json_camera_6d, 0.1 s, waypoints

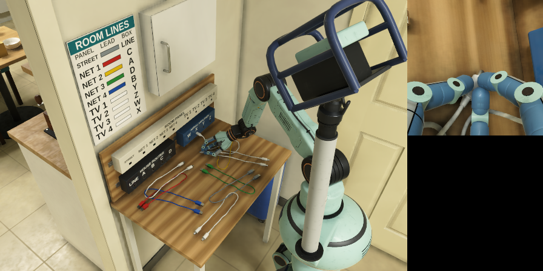R 9 76 1744, -79 48 38, -29 -84 45, 3, tips 0 -11 145, 11 5 147, 0 6 139. Base. Camera 1200, -1 -76 -64
{"arm": {"position": [0.009, 0.076, 1.744], "rotation": [-0.535, -0.247, -0.808, -0.291, -0.844, 0.450], "gripper": 0.003, "thumb": [0.000, -0.011, 0.145], "index": [0.011, 0.005, 0.147], "middle": [0.000, 0.006, 0.139]}, "base": [0.000, 0.000, 0.000]}

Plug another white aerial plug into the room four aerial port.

{"arm": {"position": [0.008, 0.077, 1.745], "rotation": [-0.535, -0.247, -0.808, -0.291, -0.844, 0.451], "gripper": 0.002, "thumb": [0.000, 0.001, 0.141], "index": [0.009, 0.005, 0.147], "middle": [0.011, -0.013, 0.124]}, "base": [0.000, 0.000, 0.000]}
